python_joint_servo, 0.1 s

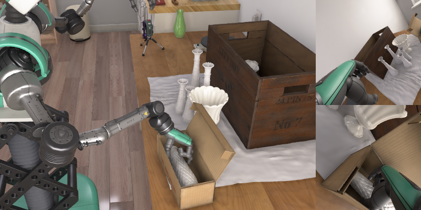R joints 49 61 -54 102 34 -70 33, 536 -352 36, -10 -33 -94, 99 2 -12, 36, tips 14 12 124, 15 82 125, 6 43 73, -10 41 62, -22 39 58. L joints 58 49 -7 107 72 -89 -7, 537 276 381, 28 -8 -96, -78 56 -27, 63, tips 15 -8 124, 21 -85 126, 4 -86 125, -12 -86 122, -28 -88 109. Torso joints 231. Camera 274 -1199 858, 18 81 -55, 98 -22 0
right.servo_j([0.848, 1.065, -0.950, 1.775, 0.601, -1.214, 0.578])
right.gripper.move(0.036)
right.move_thumb(0.014, 0.012, 0.124)
right.move_index(0.015, 0.082, 0.125)
right.move_middle(0.006, 0.043, 0.073)
right.move_ring(-0.010, 0.041, 0.062)
right.move_little(-0.022, 0.039, 0.058)
left.servo_j([1.010, 0.862, -0.118, 1.874, 1.258, -1.562, -0.116])
left.gripper.move(0.063)
left.move_thumb(0.015, -0.008, 0.124)
left.move_index(0.021, -0.085, 0.126)
left.move_middle(0.004, -0.086, 0.125)
left.move_ring(-0.012, -0.086, 0.122)
left.move_little(-0.028, -0.088, 0.109)
torso.move(0.231)

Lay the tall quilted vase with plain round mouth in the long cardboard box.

right.servo_j([0.848, 1.065, -0.951, 1.777, 0.599, -1.216, 0.580])
right.gripper.move(0.042)
right.move_thumb(0.016, 0.007, 0.124)
right.move_index(0.015, 0.085, 0.125)
right.move_middle(0.006, 0.043, 0.074)
right.move_ring(-0.010, 0.041, 0.063)
right.move_little(-0.022, 0.039, 0.059)
left.move_thumb(0.015, -0.007, 0.124)
left.move_index(0.021, -0.086, 0.126)
left.move_little(-0.027, -0.088, 0.109)
